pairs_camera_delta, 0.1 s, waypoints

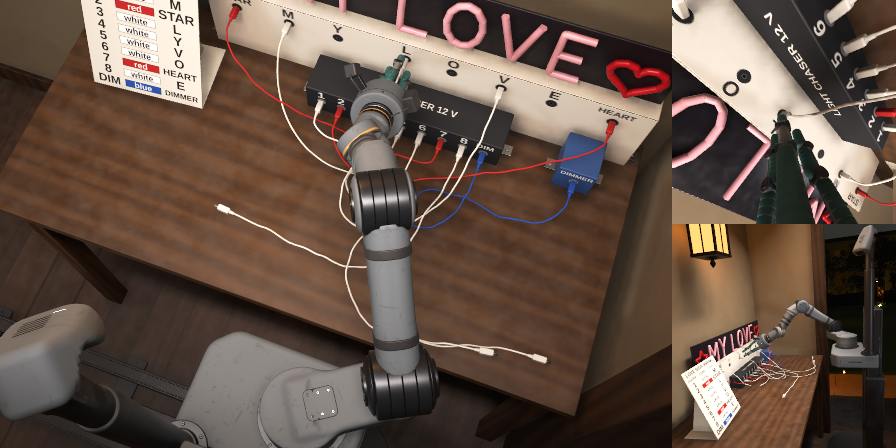R 126 -311 1557, 26 -59 76, -13 76 64, 26. Base. Camera 1522, -1 -36 -93

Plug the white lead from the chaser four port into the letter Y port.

position x=-25 y=+50 z=-34 rotation rx=+0.0 ry=-4.1 rz=-10.9 | base forward=+0 left=+0 turn_left=+0.0
